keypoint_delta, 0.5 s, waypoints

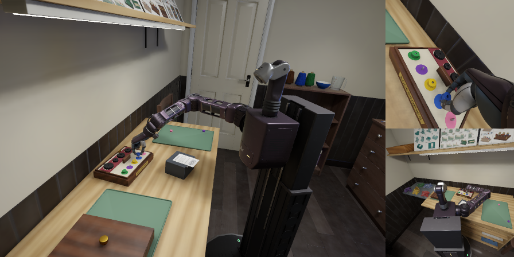R -231 596 978, 0 100 0, -99 0 -11, 7, tips 13 25 104, 13 54 105, 5 37 56, -8 34 50, -18 34 45. Base. Camera 669, 3 41 91, 100 -8 0

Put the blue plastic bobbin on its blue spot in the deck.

R502502501492499498506499500t501506498i501494499m500500500r500500500l500500500 B500500500
